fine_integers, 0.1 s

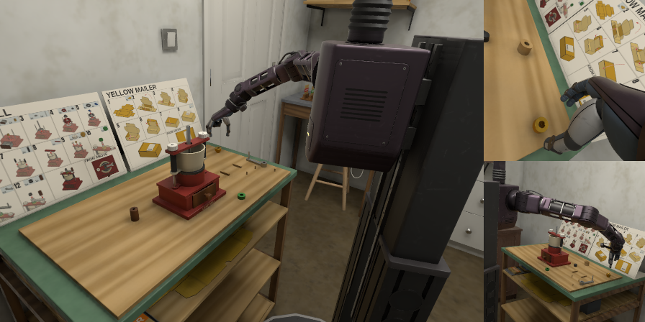R 466 -511 96, 0 0 -100, 95 32 0, 58, tips 12 4 105, 20 75 105, 6 75 105, -8 34 55, -18 33 50. Base. Camera 150 594 523, 17 -89 -43, -98 -21 5
46575,-51141,9612,-18292,-25485,-41,5818,1208,398,10451,2003,7469,10525,562,7483,10519,-823,3395,5550,-1776,3277,4978,0,0,0

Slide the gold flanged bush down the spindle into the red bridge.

46553,-51227,8678,-18318,-25518,-9,5854,1213,376,10448,2001,7487,10524,558,7501,10520,-826,3403,5554,-1754,3270,4978,-18,-10,-3
